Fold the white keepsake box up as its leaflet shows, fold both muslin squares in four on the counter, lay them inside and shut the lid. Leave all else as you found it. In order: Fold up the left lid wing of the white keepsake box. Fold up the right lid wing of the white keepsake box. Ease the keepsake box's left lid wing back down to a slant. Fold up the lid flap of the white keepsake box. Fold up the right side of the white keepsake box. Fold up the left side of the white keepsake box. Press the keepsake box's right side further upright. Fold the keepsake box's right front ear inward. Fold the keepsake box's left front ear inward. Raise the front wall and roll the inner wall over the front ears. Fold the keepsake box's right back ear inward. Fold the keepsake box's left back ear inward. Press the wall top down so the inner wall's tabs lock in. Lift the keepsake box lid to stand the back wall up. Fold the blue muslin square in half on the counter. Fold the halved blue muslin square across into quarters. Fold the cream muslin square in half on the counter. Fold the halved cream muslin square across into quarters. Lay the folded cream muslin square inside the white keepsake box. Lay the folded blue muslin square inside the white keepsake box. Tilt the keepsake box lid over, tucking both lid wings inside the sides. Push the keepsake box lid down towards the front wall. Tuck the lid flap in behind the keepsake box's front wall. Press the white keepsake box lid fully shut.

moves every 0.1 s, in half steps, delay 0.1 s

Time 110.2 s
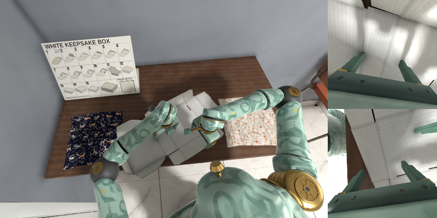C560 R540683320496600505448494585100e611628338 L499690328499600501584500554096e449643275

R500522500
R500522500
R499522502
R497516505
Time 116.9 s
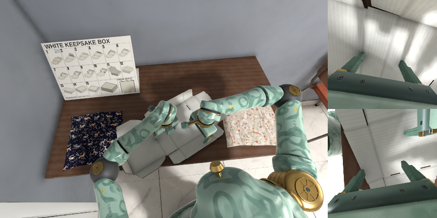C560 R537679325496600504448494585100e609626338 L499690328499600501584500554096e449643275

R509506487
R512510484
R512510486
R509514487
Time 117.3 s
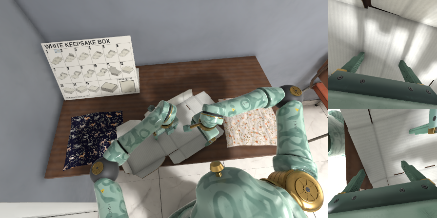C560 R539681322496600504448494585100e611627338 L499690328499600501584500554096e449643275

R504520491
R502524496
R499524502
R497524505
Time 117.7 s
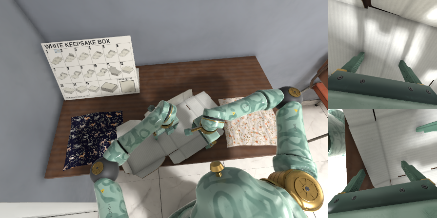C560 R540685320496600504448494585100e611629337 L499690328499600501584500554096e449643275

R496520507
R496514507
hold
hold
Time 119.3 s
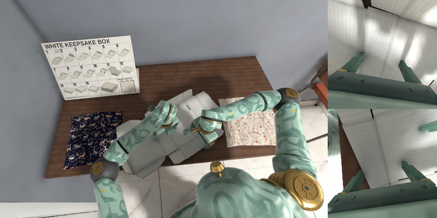C560 R540688321497600503448495585101e611631338 L499690328499600501584500554096e449643275

R495486511
R495486511
R492486512
R492486512
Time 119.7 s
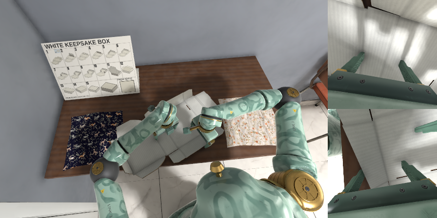C560 R539685322497600503448495585101e611630338 L499690328499600501584500554096e449643275

R491486513
R490486515
R489486517
R489486517
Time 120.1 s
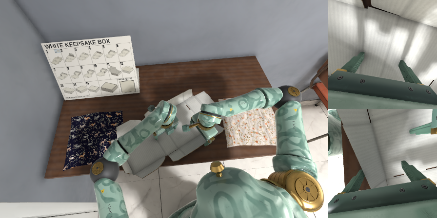C560 R538682323497600503448496585101e610628338 L499690328499600501584500554096e449643275

hold
hold
hold
R495500511499500506500
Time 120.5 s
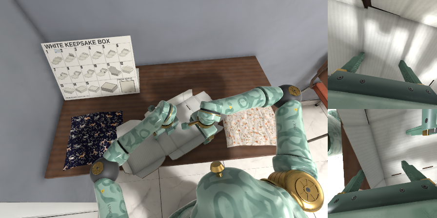C560 R538680325497600503448496585101e609627338 L499690328499600501584500554096e449643275

R490496515496498513500
R488494519493498519500
R487494522489498522500
R488494525488498523500
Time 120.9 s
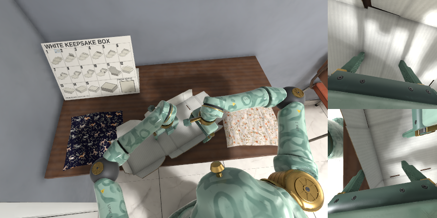C560 R536679326488599498447495585101e613629337 L499690328499600501584500554096e449643275

R488494525489500522500
R487494522490500520500
R486494524491500518500
R488496523494498517500
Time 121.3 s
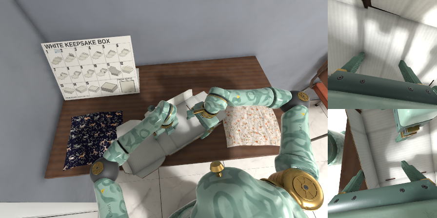C560 R534677330474596489447496585101e619632335 L499690328499600501584500554096e449643275

R488496523496498513500
R488498523495500511500
R487500522496500509500
R487502522496500507500
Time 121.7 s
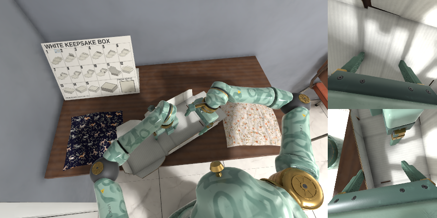C560 R531677334466593484447495585101e621634334 L499690328499600501584500554096e449643275

R487504522497500505500
R487506522
R487508522
R488510521
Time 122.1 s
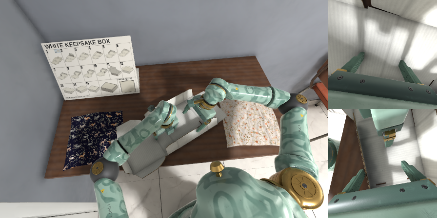C560 R529677338463591482447495585101e620636335 L499690328499600501584500554096e449643275

R488512521
R488514519
R491516518
R493516514
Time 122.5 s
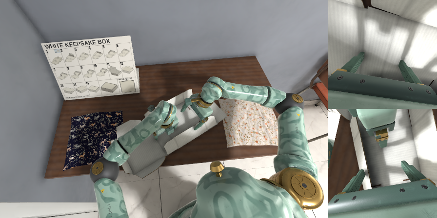C560 R527680341463591482447495585101e617637335 L499690328499600501584500554096e449643275

R494514513
R495514511
hold
R496510509 L499528497
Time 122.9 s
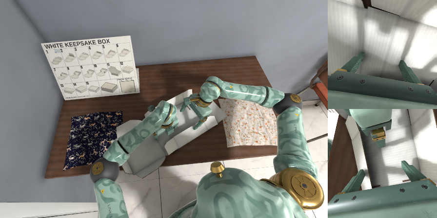C560 R527681342464591481447497585101e616637336 L499690328499600502584500554096e449643275

hold
hold
hold
hold
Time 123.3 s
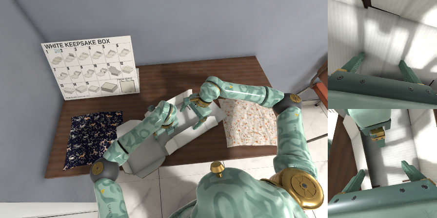C560 R527681342464591481447497585101e616637336 L499690328499600502584500554096e449643275

hold
hold
hold
hold
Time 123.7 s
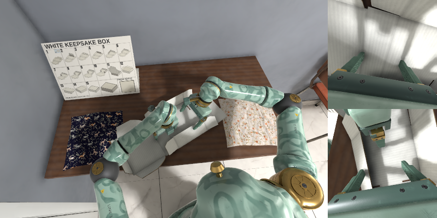C560 R527681342464591481447496585101e616637336 L499690328499600502584500554096e449643275

hold
hold
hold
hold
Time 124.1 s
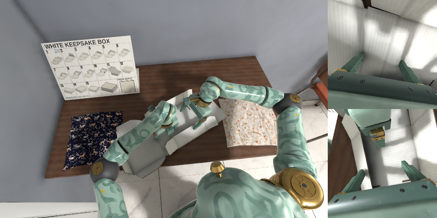C560 R527681342463591481447496585101e616637336 L499690328499600502584500554096e449643275

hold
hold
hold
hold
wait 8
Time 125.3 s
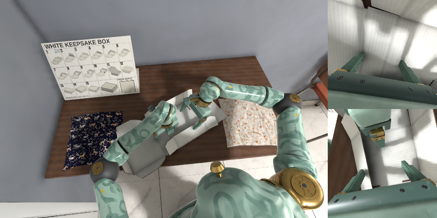C560 R527681342463591481447496585101e616637336 L499690328499600502584500554096e449643275

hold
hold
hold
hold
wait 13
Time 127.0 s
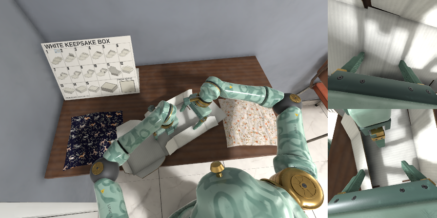C560 R527681342463591481447496585101e616637336 L499690328499600502584500554096e449643275

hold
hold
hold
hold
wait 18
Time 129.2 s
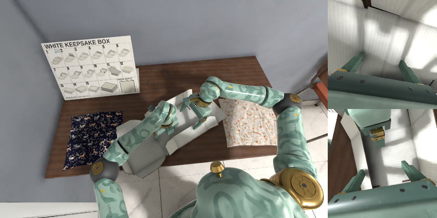C560 R527681342463591481447496585101e616637336 L499690328499600502584500554096e449643275

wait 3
R501500503
R504494497
R508486488
R513482482
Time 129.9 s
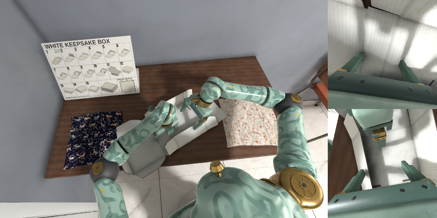C560 R527680341463591482447495585100e617637336 L499690328499600501584500554096e449643275

R516482477
R518486473
R519488471
R519488471
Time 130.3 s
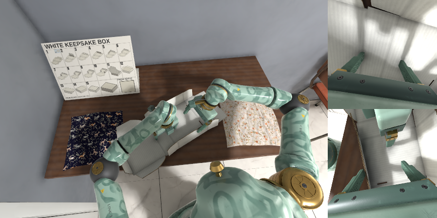C560 R531676336463591483448494585100e621636334 L499690328499600501584500554096e449643275

R517484475
R519482480
R521480495502500496500
R521478506
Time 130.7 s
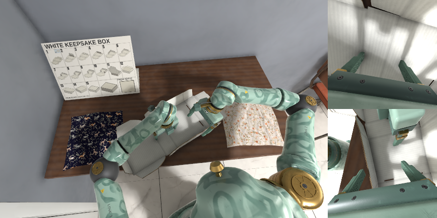C560 R535673331463591484448494585100e625634332 L499690328499600501584500554096e449643275

R516480512500500496500
R513486511500500496500
R504494504
hold
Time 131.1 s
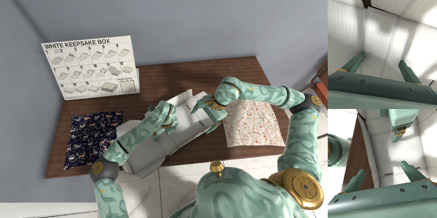C560 R538669332465593485447494585100e627632331 L499690328499600501584500554096e449643275

hold
R496502509
R489500517
R485500526498500499500
R481502533496500498500
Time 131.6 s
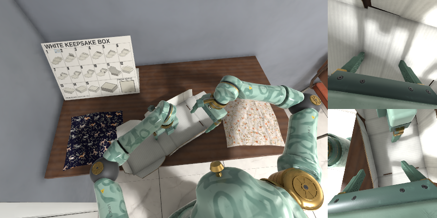C560 R537668334466593485447495585100e626631332 L499690328499600501584500554096e449643275

R479502534
R479500534498500499500
R478500536498500499500
R478500536497500496500
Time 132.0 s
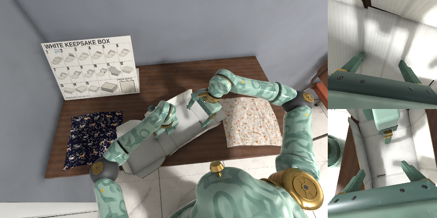C560 R533668340466593482447497585100e621631334 L499690328499600501584500554096e449643275

R479502534
R479500534498500499500
R480500535498500499500
R480500537498500499500
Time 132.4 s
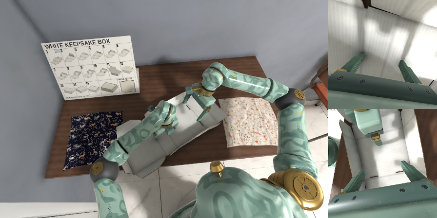C560 R529668347468593481447499585100e614630337 L499690328499600501584500554096e449643275

R478502536498500499500
R479502534
R479500534499502497500
R479500534499502497500
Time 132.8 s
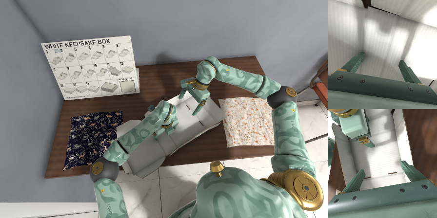C560 R525668355469593479447501585100e607629339 L499690328499600501584500554096e449643275

R476502531499500497500
R473504527499500497500
R468504520500500496500
R467508513500500496500
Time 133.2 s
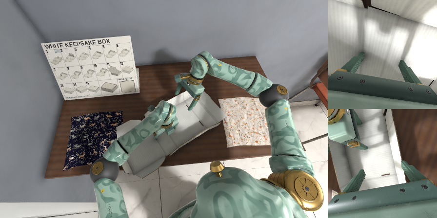C560 R520668361471593478447504585100e598628340 L499690328499600501584500554096e449643275

R473516509500500496500
R483526507
R492534503
R499536497
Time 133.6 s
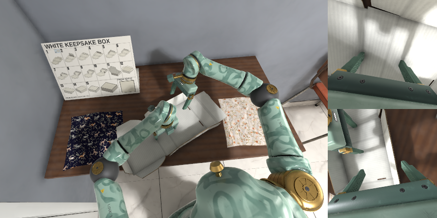C560 R514671363473594477447505585100e591628340 L499690328499600501584500554096e449643275

R508526488
R516516477499500502500
R520506470498500504500 L499526497
R521504466497500505500
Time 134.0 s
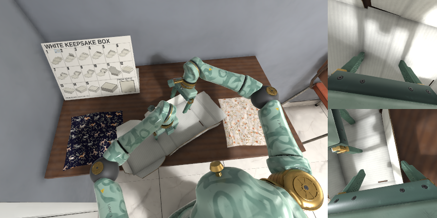C560 R515676360473594478447505585100e594632340 L499690328499600501584500554096e449643275

R521506466
R521512466497500501500
R520518470
R518524473
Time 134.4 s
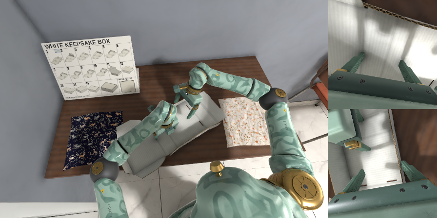C560 R520677353470593477447504585100e603634339 L499690328499600501584500554096e449643275

R512524479
R508520488
R504514491
hold
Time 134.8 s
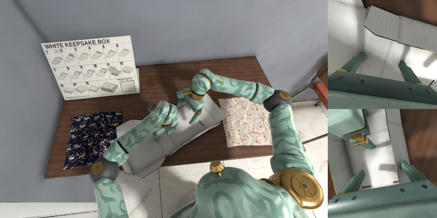C560 R522681349469593478447503585101e607636338 L499690328499600501584500554096e449643275

hold
hold
hold
R502508496
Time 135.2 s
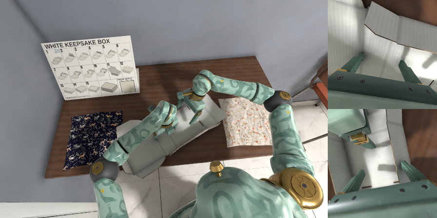C560 R523681349469593479447502585101e608636338 L499690328499600501584500554096e449643275

hold
hold
hold
hold
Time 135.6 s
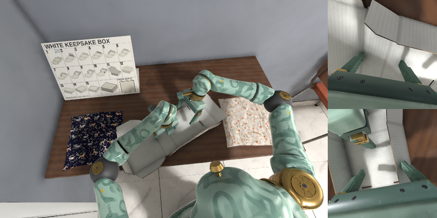C560 R523681348469593478447502585101e608636338 L499690328499600501584500554096e449643275

hold
hold
hold
hold
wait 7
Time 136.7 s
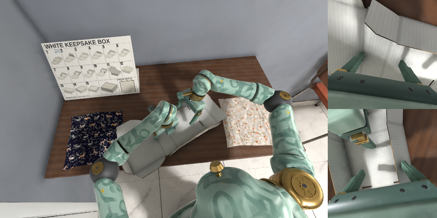C560 R523681348469593478447503585101e608636338 L499690328499600501584500554096e449643275

hold
hold
hold
hold
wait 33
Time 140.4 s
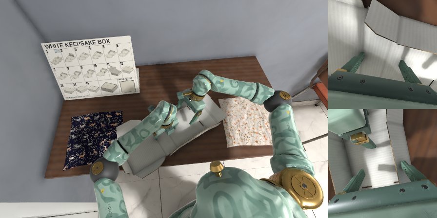C560 R523681348469593478447503585101e608636338 L499690328499600501584500554096e449643275

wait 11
R498500504
R492490512
R486482524
R480478532
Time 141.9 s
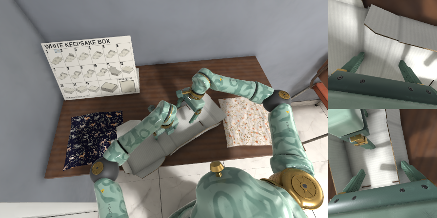C560 R522679350470593477447504585100e606636339 L499690328499600501584500554096e449643275

R476478539
R475478541
R482478540
R491476536
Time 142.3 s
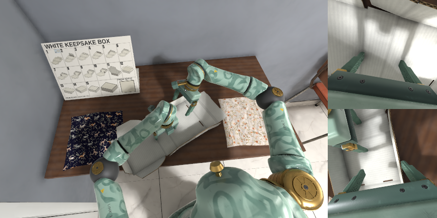C560 R517675358471593476447505585100e599632340 L499690328499600501584500554096e449643275

R505476529500502500500
R516476526499506497492
R520484523498516495500
R514490521496524494491
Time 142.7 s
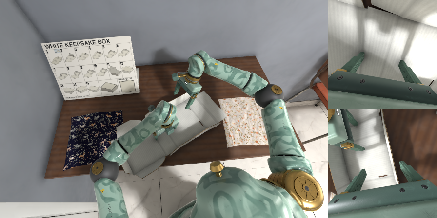C560 R519669364471593476450506586092e596629340 L499690328499600501584500554096e449643275

R511496519495528493500
R510498521495530491493
R510500521495530491500
R508498520495530491492
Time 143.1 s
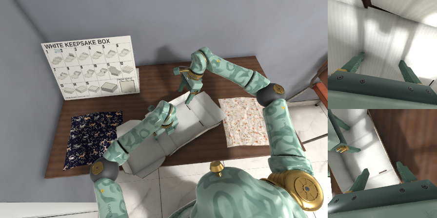C560 R521668367471594479469512594077e597627340 L499690328499600501584500554096e449643275

R508498520495530491500
R508498520495530493492
R511498519495532493500
R511498519495532491493
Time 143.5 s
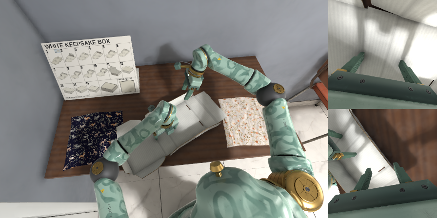C560 R523667371472594482492517598061e596626340 L499690328499600501584500554096e449643275

R510498521495530491500
R508498520495530491492
R508500520495530493500
R508502520495530493491
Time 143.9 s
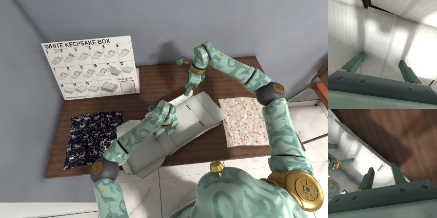C560 R526667375474595484515520597046e596625340 L499690328499600501584500554096e449643275

R506504519495530491500
R505506518495530491492
R503506517496530494500
R505506518496532494491
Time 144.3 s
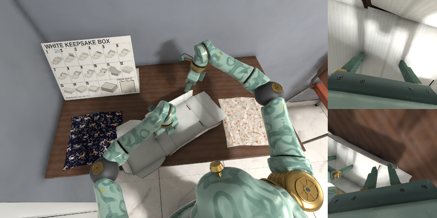C560 R527667379477596486538522590029e594625340 L499690328499600501584500554096e449643275

R504506520495532491500
R504506520495530491492
R505506518495530493500
R505506518496530494495
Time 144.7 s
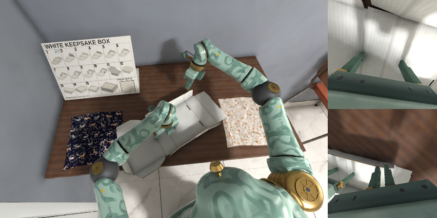C560 R528668382479597488558522578012e591625340 L499690328499600501584500554096e449643275

R505508518497530492500
R505510518495530491495
R504516515496526494500
R502528510497522496500
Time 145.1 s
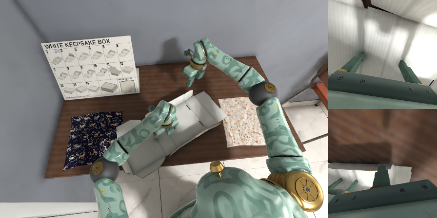C560 R529670386482598489575521563000e588625340 L499690328499600501584500554096e449643275

R501540507496518498500
R500548504496514498500
R499550502498508499500
R500550500
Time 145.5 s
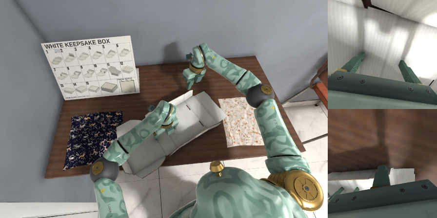C560 R529678387482598489582521553000e588629340 L499690328499600501584500554096e449643275

R500542500500502500500
R500530500
R500516500
hold
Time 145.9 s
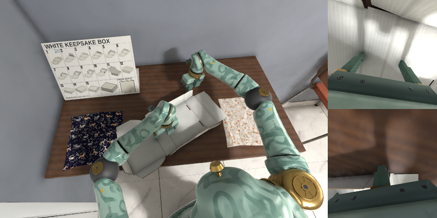C560 R529686387482598489583521552000e588634340 L499690328499600501584500554096e449643275

R499502502
hold
R500502500
R504502497
R506502492
R510504485
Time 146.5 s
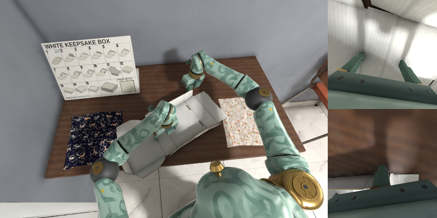C560 R530686386482598489583521552000e589634340 L499690328499600501584500554096e449643275

R512504479
R516504477
R518502478
R516502477
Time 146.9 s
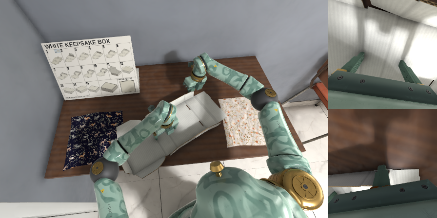C560 R532687382482598490583521552000e596635340 L499690328499600501584500554096e449643275

R511502474
R507500472
R504500473
R498502472
